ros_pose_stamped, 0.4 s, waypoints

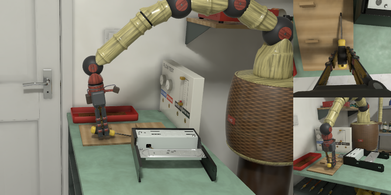R 740 -109 51, -16 0 -99, 2 100 0, 31. Camera 976 1344 620, -27 -92 -27, -96 26 5
pose: {position: {x: 0.7395, y: -0.1093, z: 0.0510}, orientation: {x: -0.008, y: -0.997, z: 0.002, w: 0.080}}
gripper: {position: 0.0312}

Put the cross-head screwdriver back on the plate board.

pose: {position: {x: 0.7451, y: -0.1096, z: 0.0361}, orientation: {x: -0.008, y: -0.997, z: 0.002, w: 0.071}}
gripper: {position: 0.0424}
